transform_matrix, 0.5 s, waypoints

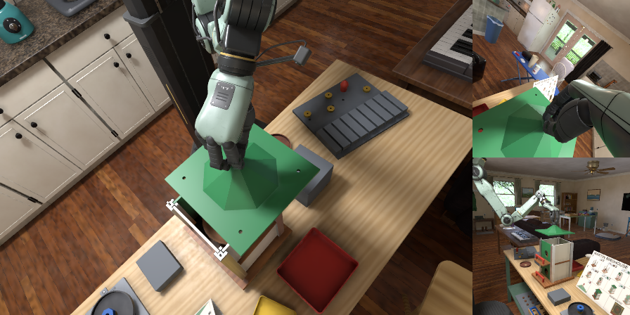R 534 -386 448, 0 -12 -99, 17 -98 12, 2, tips 20 44 148, 31 64 150, 8 66 149, -14 51 68. Base. Camera 770 -559 915, -43 31 -85, 78 60 -18
matrix: 0.986 0.169 -0.003 0.534 0.168 -0.978 -0.123 -0.386 -0.024 0.121 -0.992 0.448; gripper: 0.002; thumb: 0.020 0.044 0.148; index: 0.031 0.064 0.150; middle: 0.008 0.066 0.149; ring: -0.014 0.051 0.068
base: 0.000 0.000 0.000

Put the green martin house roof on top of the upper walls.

matrix: 0.988 0.154 0.008 0.504 0.154 -0.983 -0.096 -0.441 -0.007 0.096 -0.995 0.423; gripper: 0.000; thumb: 0.022 0.059 0.143; index: 0.029 0.056 0.147; middle: 0.007 0.059 0.146
